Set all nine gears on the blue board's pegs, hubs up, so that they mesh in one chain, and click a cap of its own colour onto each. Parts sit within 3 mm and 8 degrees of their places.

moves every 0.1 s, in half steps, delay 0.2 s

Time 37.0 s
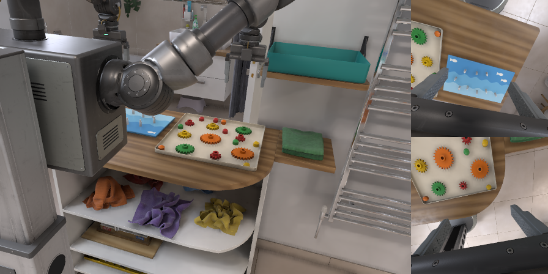C526 R539569502500600500597500476110e542491440 L416571543500600500403500524110e366477502

hold
R500494500 L500494500
R500482500e500482500 L500482500e500482500
R500464500e500464500 L500464500e500464500
R498450499e500452500 L498450499e498452499
R499446497e496450499 L498446499e499450497
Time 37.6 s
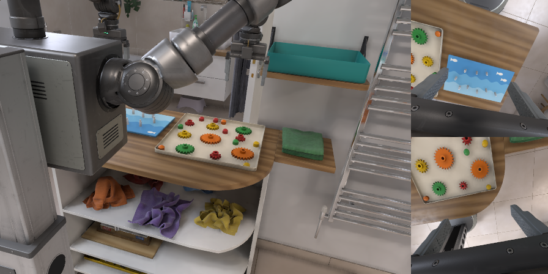C526 R539567502500600500597500476110e541490440 L417569543500600500403500524110e366476502

R498444499e496450499 L498444499e500450496
R500450500e498452499 L500450500e501452498
R500454500e500454500 L500456500e500454500
R500462500e502458501 L500462500e500458504
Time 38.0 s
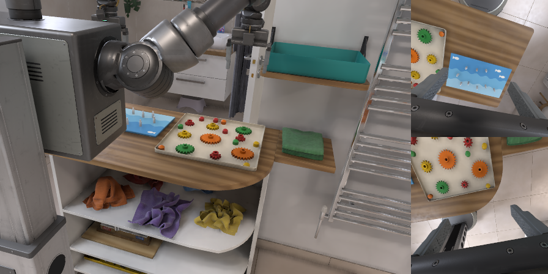C526 R539556502500600500597500476110e541480440 L416558543500600500403500524110e366466502

R500470500e506464502 L500472500e502462507
hold
L500498500
hold
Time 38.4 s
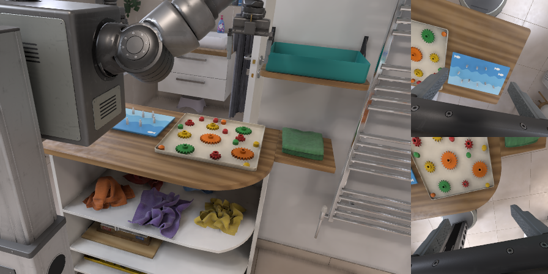C526 R539549502500600500597500476110e541471440 L416551543500600500403500524110e366458502

hold
hold
hold
L498498499 B500500497
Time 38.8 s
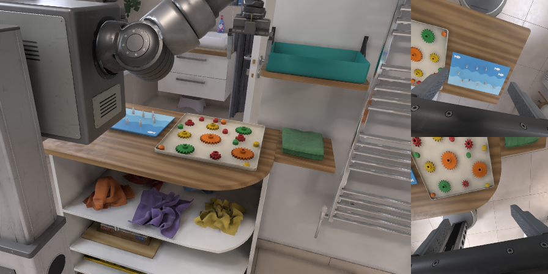C526 R539549502500600500597500476110e542471440 L417552543500600500403500524110e366457502

B501500490
B502500480
L503500499 B503500469
R503500497 B504500460
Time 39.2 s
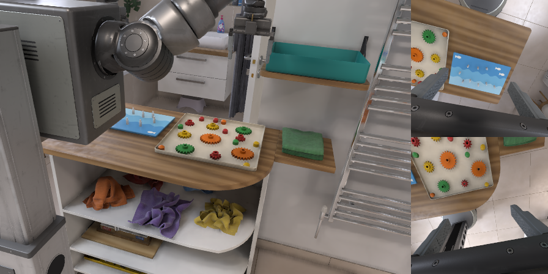C526 R540549500500600500597500475110e542471439 L418551543500600500403500525110e367457503

L505500498 B505500452
R501500496 B506500444
R501500498 B506500436
R501500498 B507500430
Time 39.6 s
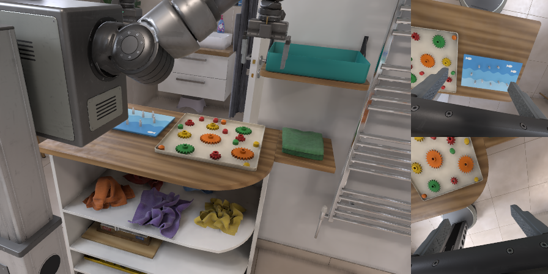C526 R551549485500600500593500463110e545471425 L435551542500600500407500537110e378457508

L501498498 B507499426
L501498498 B508499421
R501500498 B508499418
B509499418
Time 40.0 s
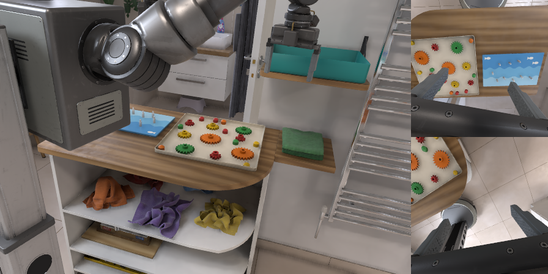C526 R563549456500600500583500445110e545471400 L462551536500600500417500555110e398457514

B509499415
R498498499 B509499415
B508499419
B508499420
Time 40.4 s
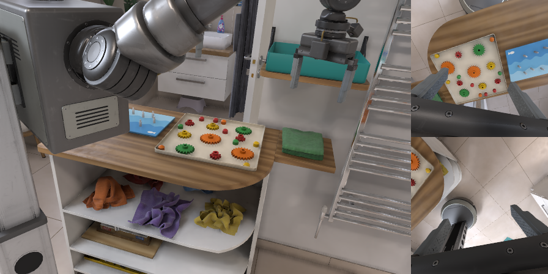C526 R570549419500600500567500426110e539471369 L492551521500600500433500574110e424457516

B507499424
B507499428
B506499436
R499498504 B506499441
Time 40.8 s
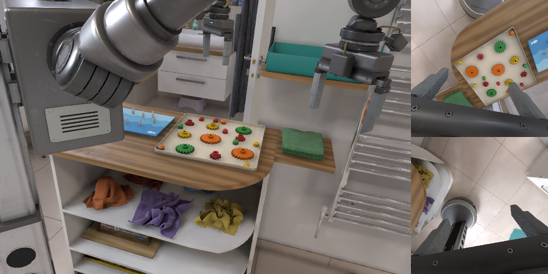C526 R569549384500600500549500413110e527471342 L515551501500600500451500587110e449457511

B505500450
B504500457
R499500502 B503500467
B503500476
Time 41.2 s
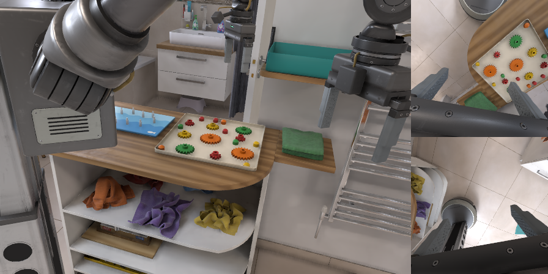C526 R563549360500600500534500406110e514471325 L529551484500600500466500594110e466457505

R500500504 L499500504 B502500486
L498500506
hold
hold
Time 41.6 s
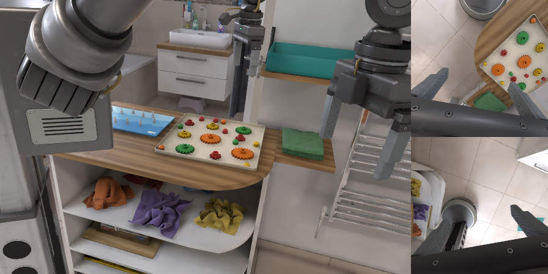C526 R560549351500600500528500404110e507471318 L534551477500600500472500596110e473457501

R497498501
hold
hold
hold
